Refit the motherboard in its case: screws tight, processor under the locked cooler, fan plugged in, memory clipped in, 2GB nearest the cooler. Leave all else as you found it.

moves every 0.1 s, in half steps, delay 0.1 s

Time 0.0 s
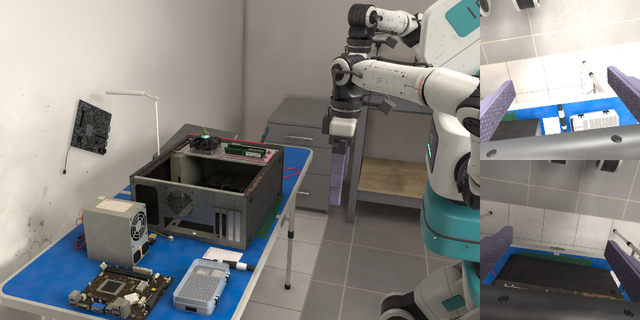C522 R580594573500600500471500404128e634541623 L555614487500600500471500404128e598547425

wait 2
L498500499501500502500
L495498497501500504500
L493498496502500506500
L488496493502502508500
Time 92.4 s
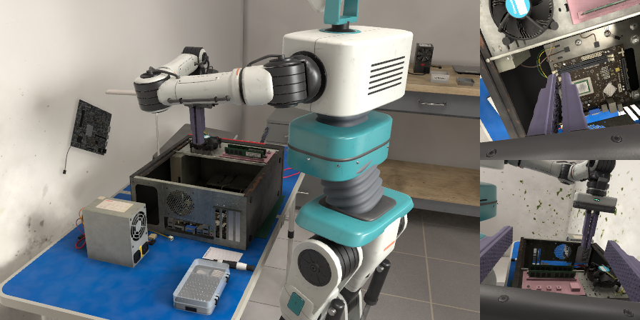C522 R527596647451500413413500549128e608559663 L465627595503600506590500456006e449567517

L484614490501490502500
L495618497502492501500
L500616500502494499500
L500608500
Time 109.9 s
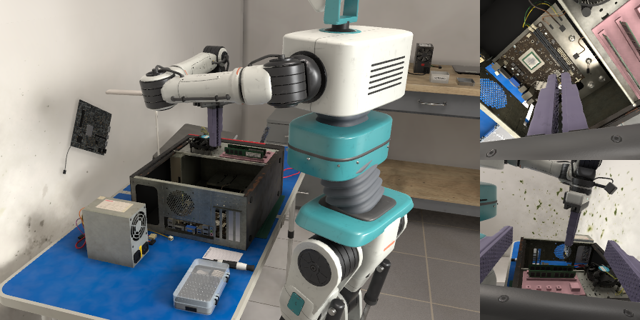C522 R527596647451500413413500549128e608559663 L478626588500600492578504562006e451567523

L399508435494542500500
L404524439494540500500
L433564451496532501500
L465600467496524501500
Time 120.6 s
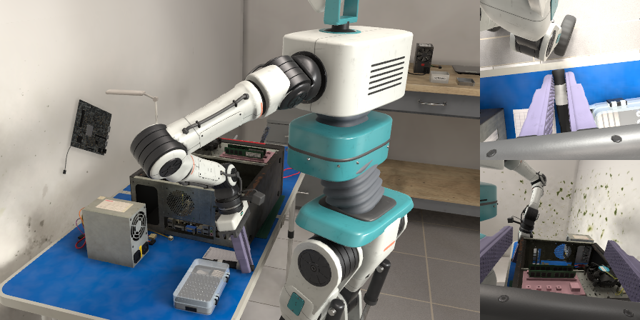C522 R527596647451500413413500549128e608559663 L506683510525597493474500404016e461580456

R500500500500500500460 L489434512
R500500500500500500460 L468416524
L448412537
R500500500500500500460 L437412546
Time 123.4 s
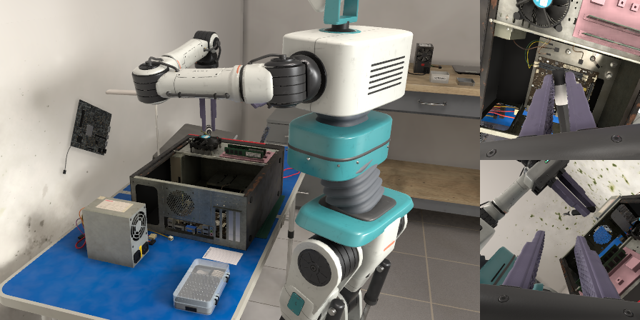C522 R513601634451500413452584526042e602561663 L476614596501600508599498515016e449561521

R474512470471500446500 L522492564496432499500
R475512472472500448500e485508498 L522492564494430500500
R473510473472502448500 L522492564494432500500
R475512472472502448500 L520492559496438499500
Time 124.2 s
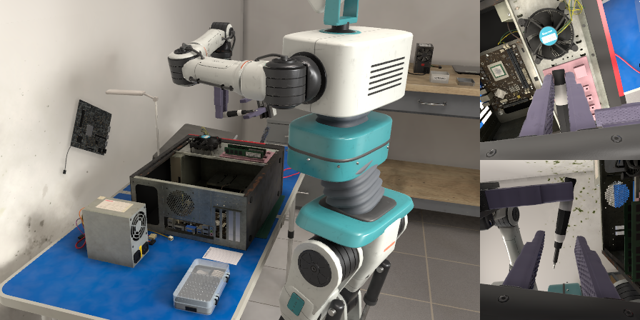C522 R503606622451500413522597488042e595563662 L484612620500600500549500587016e465557549

hold
R487502479 L500500500499500498500
R475500458
R471500452
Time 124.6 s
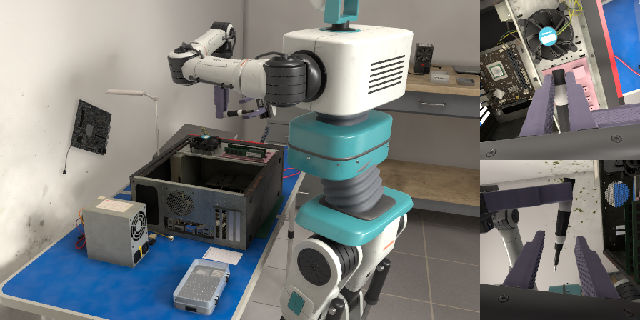C522 R502606620451500413523597488042e594563662 L484612620500600500549500587016e465557549

R476500461 L500500500
R485500477
hold
R500500500
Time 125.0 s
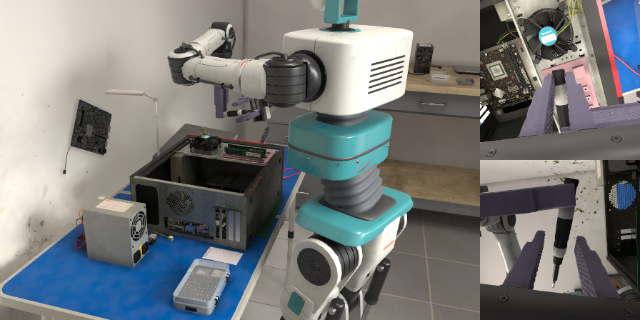C522 R497606612451500413523597488042e591563661 L484612620500600500549500587016e465557549

hold
R501500502500500500460
R500500500500500500460
R500500500500500500460
R500500500500500500472
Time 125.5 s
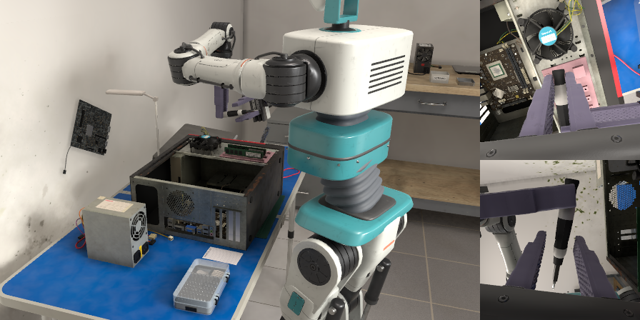C522 R497606612451500413523597488028e591563661 L484612620500600500549500587016e465557549

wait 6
L500502500500500500516
hold
hold
hold
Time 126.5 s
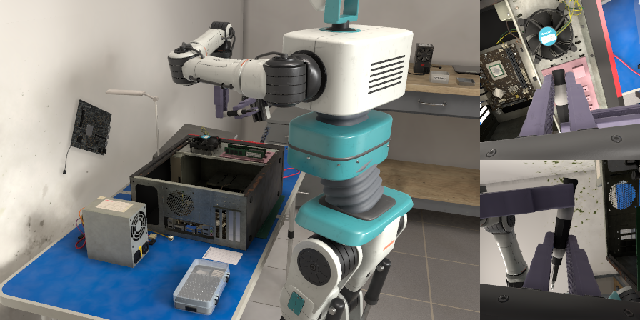C522 R497606612451500413523597488018e591563661 L484611620500600500549500587016e465557549

hold
hold
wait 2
R500500500519500536500 L502478506
R500500500539500572500 L505456511
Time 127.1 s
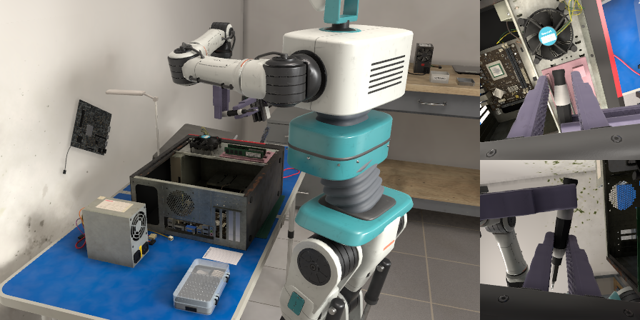C522 R497606612451500413519598490018e591563661 L484611620500600500549500587032e465557549

R501500502546500584500e515520500 L512450505
R500500500546500584500 L517456495e502468501
R499498498546500584500 L521460487e499460496
R500500500546502584500 L526466484e498460494
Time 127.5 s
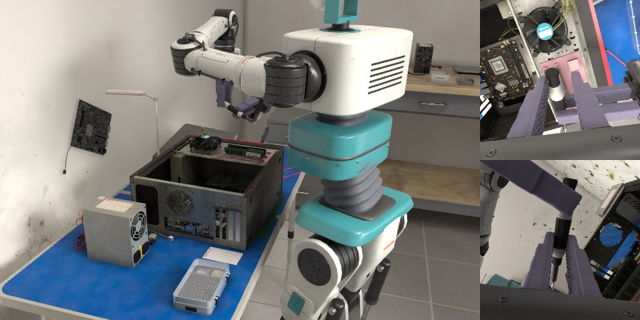C522 R497605612451500413457587523018e594568661 L487601621500600500549500587032e467551550

R502502499546500582500 L532476482e498470492
R500498500546500582500 L536482481e498476494
R500500500546500584500 L537492478
R500500500543500579500 L533498479
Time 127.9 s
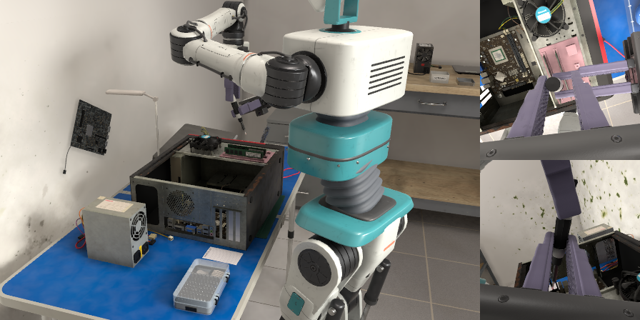C522 R497606612451500413418533546018e597573661 L494596617500600500549500587032e466544549

R500500500527500548500 L521500487
R500500500
hold
hold
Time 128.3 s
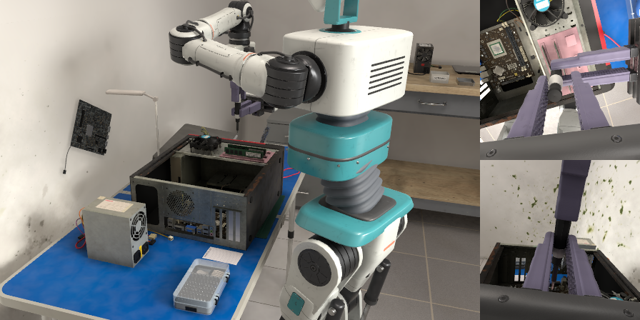C522 R497606612451500413413499549018e598576660 L498596614500600500549500587032e466543548

L502500501
hold
hold
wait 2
L502500499498502501468
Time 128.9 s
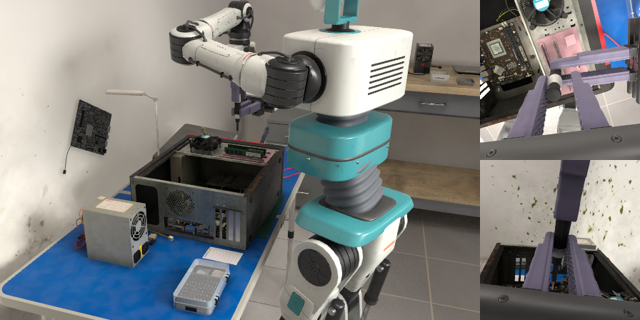C522 R497606612451500413413500549018e598576660 L498596615500600500549500587032e466544548

hold
L500500500500500500500
hold
L504500505
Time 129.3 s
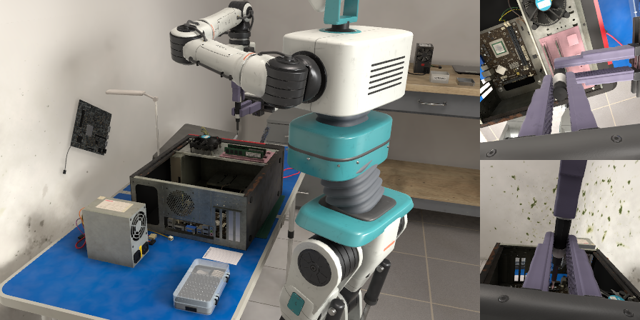C522 R497606613451500413413500549018e598576660 L498596614500600499549501587018e466543549

hold
hold
hold
R500500500500500500500
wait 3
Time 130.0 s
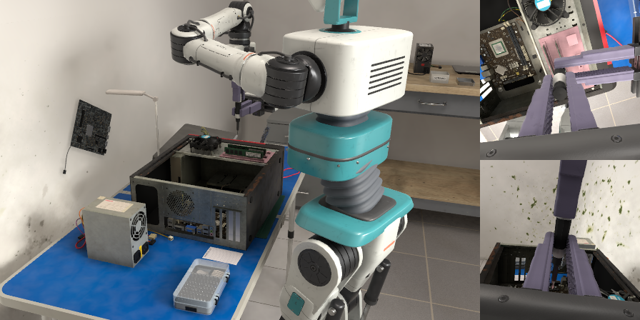C522 R497606613451500413413500549018e598576660 L498596614500600499549501587017e466543549

R500500500
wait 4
R500500500500500500500
hold
hold
hold
R499500498500500500525
hold
hold
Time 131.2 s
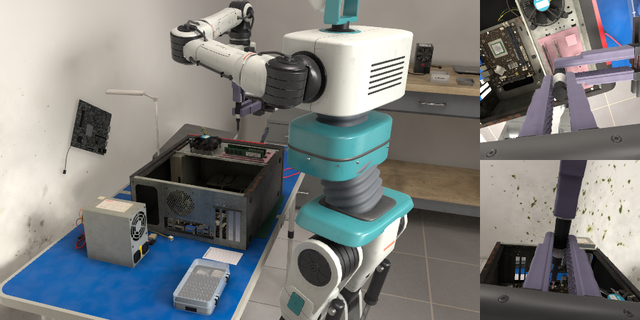C522 R497606613451500413413500549018e599576660 L498596615500600499549501587017e466543549

hold
hold
hold
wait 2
R513500523
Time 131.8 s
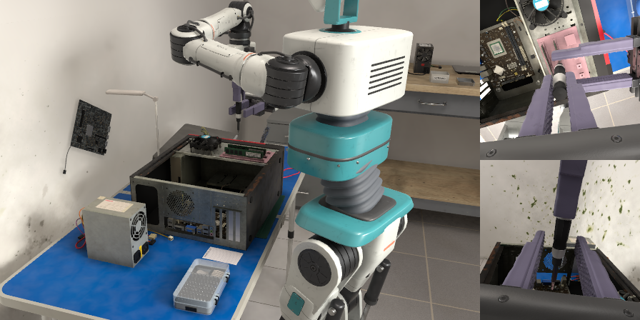C522 R497606613451500413413500549043e598576660 L499596615500600499549500587017e466544549

R529498548
R544494568
R555488579
R566480578e531480507
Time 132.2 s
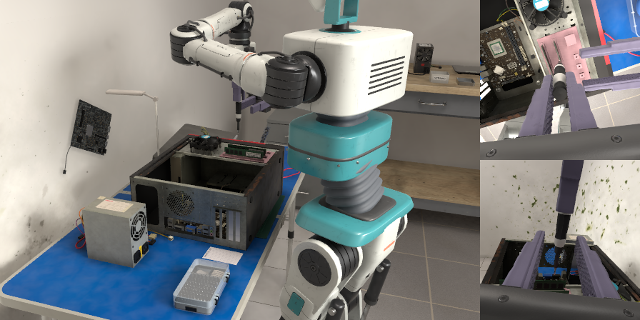C522 R504605624451500413413500549043e602575660 L499596615500600499549500587017e466544549

R570474573498498501500e535478504
R571468568e534480502
R567468563
R555474550
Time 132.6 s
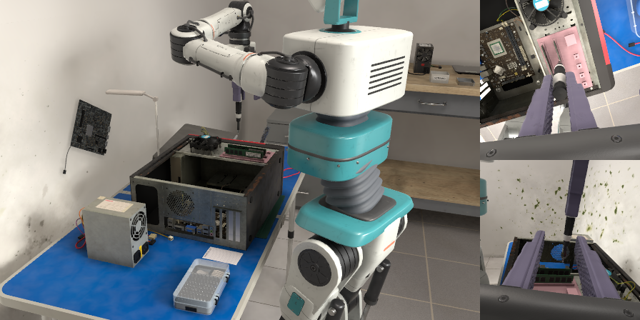C522 R520599641451500413413500549043e610571661 L499596615500600499549500587017e466544549

R538482535
R520490517
hold
R500500500
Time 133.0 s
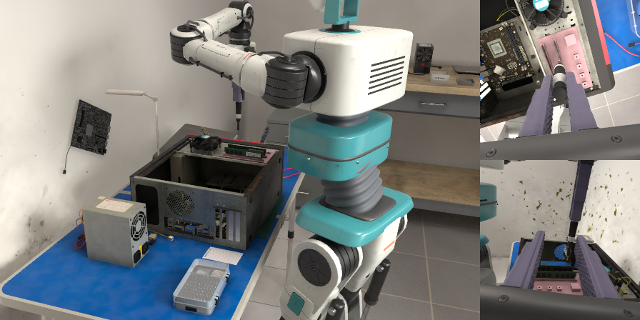C522 R527596647451500413413500549043e614569661 L499596615500600499549500587017e466544549

hold
L500500494500502500500
L496500466500514500500
L492500433500526500500e462484449
L489502407502538499500e448484424
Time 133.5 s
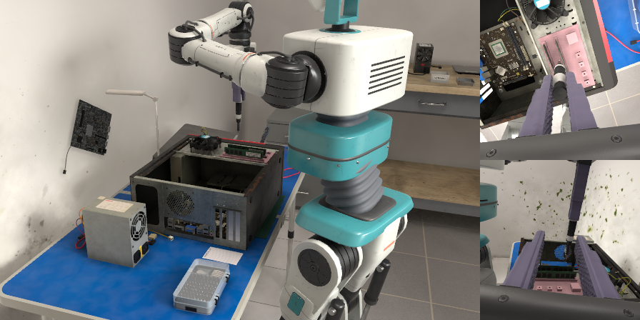C522 R527596647451499413413500549043e614569661 L498596612500600499553501585017e464544546

L491508394499548498500
L503534399498556499500
L511564413498564499500
L514588435498560499500
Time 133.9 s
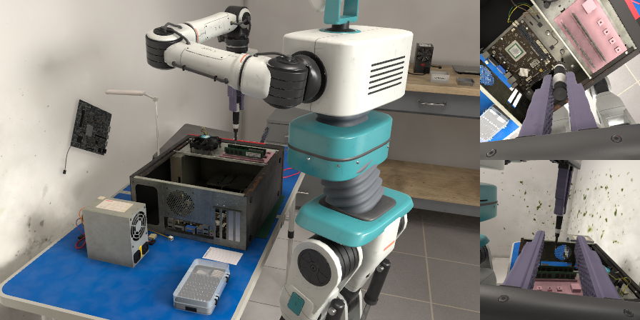C522 R527596647451499413413500549043e614569661 L497600591500600501579499561017e453544530

L511600459498552501500
L507610481498542501500
L503612495500536500500
L501604498500536500500
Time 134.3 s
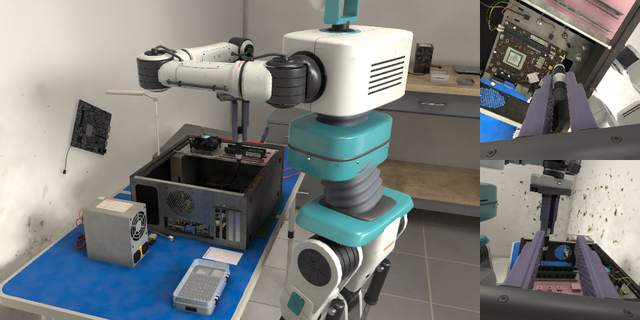C522 R527596647451499413413500549043e614569661 L499621581500600500597500525017e450557524

L500592500502536499500
L500570500502524499500
L500546500500510500500
L500520500
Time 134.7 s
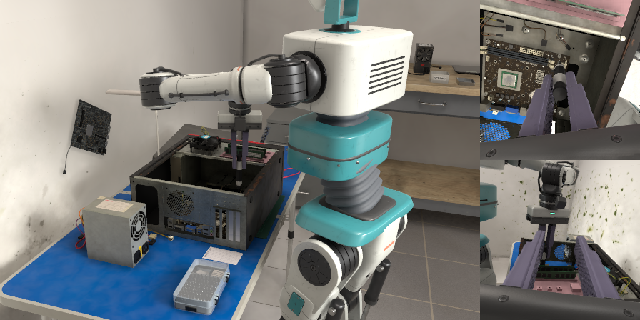C522 R527596647451499413413500549043e614569661 L499642580500600500600500501017e451567523

L500506500
hold
hold
L502502506
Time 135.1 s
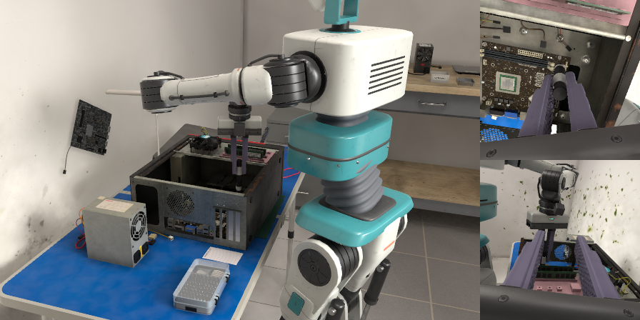C522 R527596647451499413413500549043e614569661 L499644580500600500600500500017e451569523

L502504508
L502506506
L499506502
L498506501
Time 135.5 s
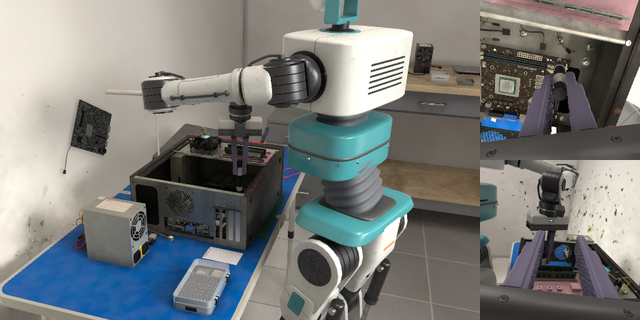C522 R527596647451499413413500549043e614569661 L500646582500600499600500500017e452569525

L500504500
hold
hold
L499498498
L499496498
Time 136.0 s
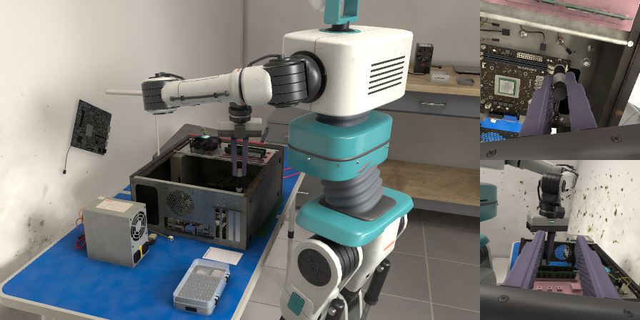C522 R527596647451499413413500549043e614569661 L500646582500600500600500500017e452570525

L500498500
L500502500
L500504500
hold
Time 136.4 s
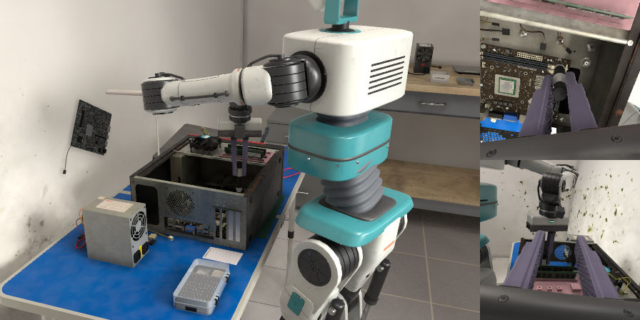C522 R527596647451499413413500549043e614569661 L500646581500600500600500500017e452570524

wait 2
L500502500
L500506500
L502506499
L502504499
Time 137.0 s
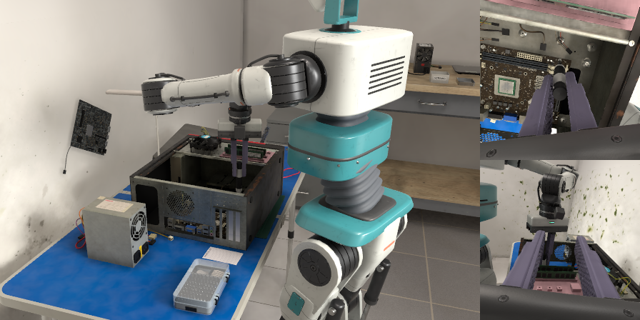C522 R527596647451499413413500549043e614569661 L499647581500600500600500500017e452570524

L499502498
L499502498
hold
L499500498
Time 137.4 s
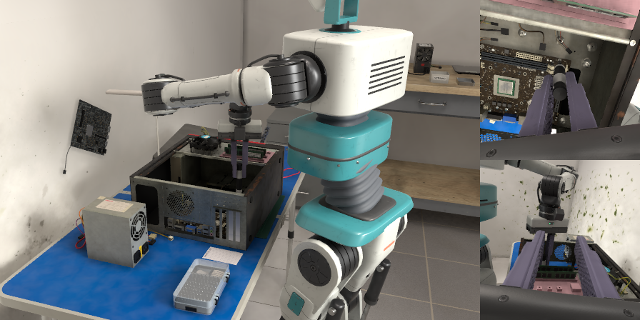C522 R527596647451499413413500549043e614569661 L500648581500600500600500500017e452571524

hold
hold
hold
L499498498
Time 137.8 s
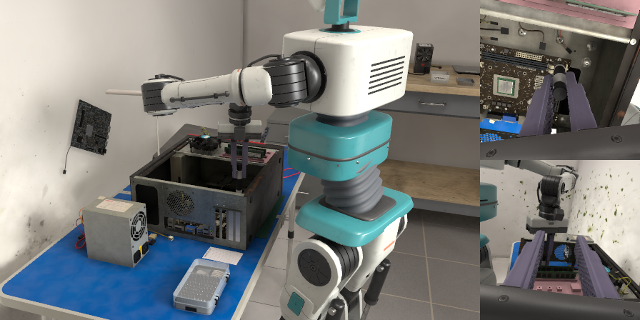C522 R527596647451499413413500549043e614569661 L500648581500600500600500500017e452571524

hold
L500500500
hold
hold
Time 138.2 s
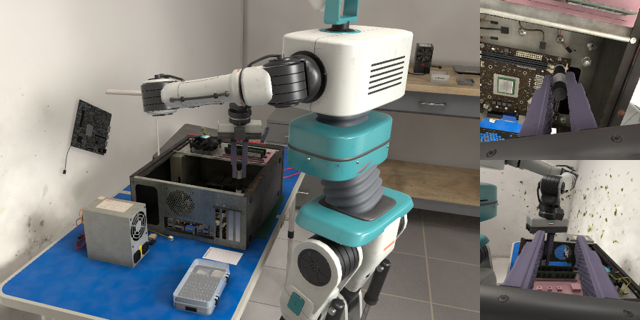C522 R527596647451499413413500549043e614569661 L499648581500600500600500500017e452571524

hold
hold
hold
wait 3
L500502500
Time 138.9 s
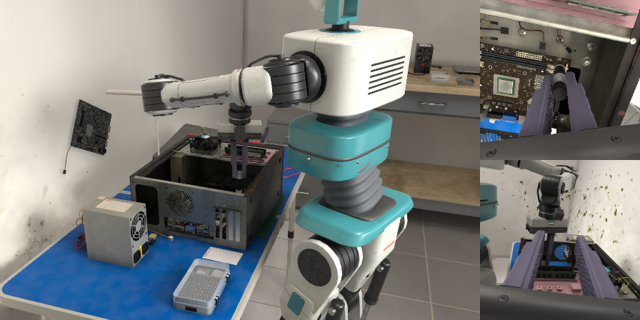C522 R527596647451499413413500549043e614569661 L499648581500600500600500500017e452571524

hold
hold
hold
hold
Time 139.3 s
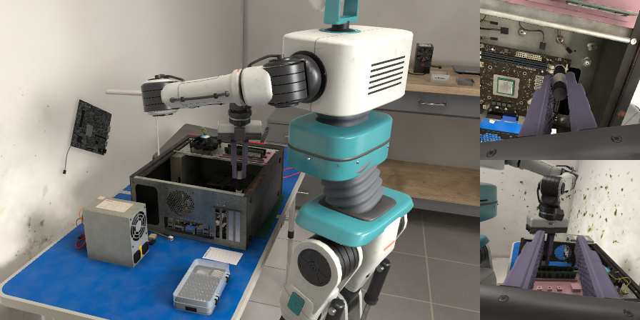C522 R527596647451499413413500549043e614569661 L499648581500600500600500500017e452571524

hold
hold
hold
hold
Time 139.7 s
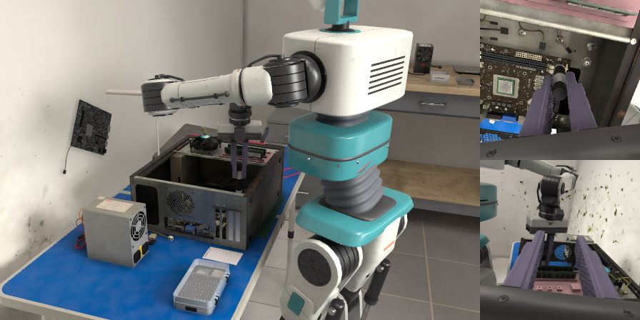C522 R527596647451499413413500549043e614569661 L499648581500600500600500500017e452571524

hold
hold
hold
hold
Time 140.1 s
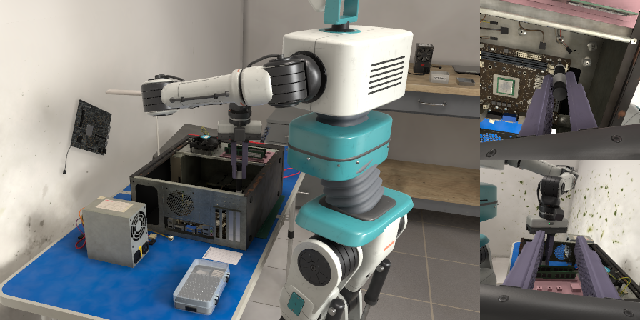C522 R527596647451499413413500549043e614569661 L499648581500600500600500500017e452571524

hold
L499500498502508499500
L499500498502546499500
L500500500500584500500e498480507
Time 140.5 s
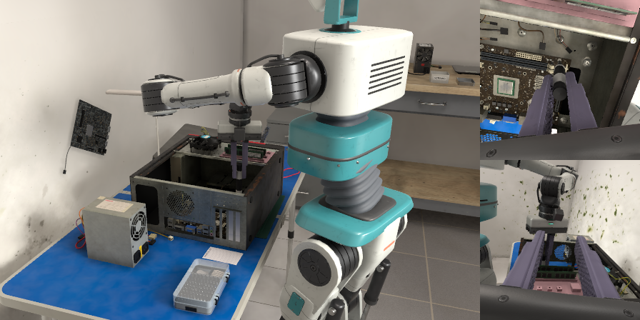C522 R527596647451499413413500549043e614569661 L499648581500600500600500498017e452571523

L500500500500602500500
L500500500500604500500
L500498500500604500500
L498500501500606500500
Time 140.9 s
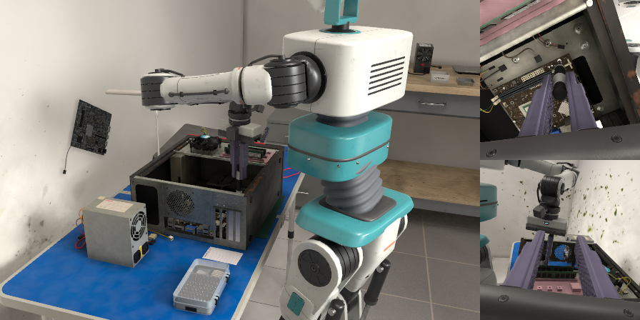C522 R527596647451499413413500549043e614569661 L499648581500600500574500433017e451567524

L498500501500606500500
L500500500500606500500
L502500499500606500500e500480506
L501500502500604500500
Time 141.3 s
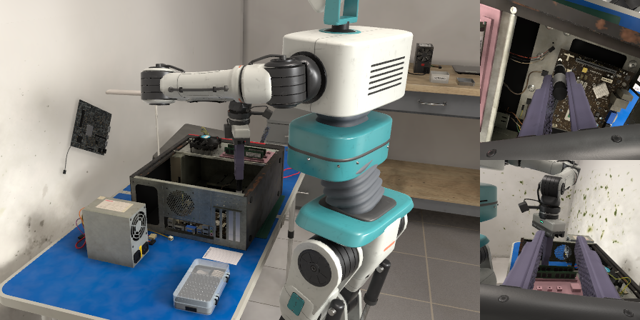C522 R527596647451499413413500549043e614569661 L499648581500600500503500400017e451564525

L499498502500604500500
L500500500500606500500
L500500500500606500500
L500500500500604500500
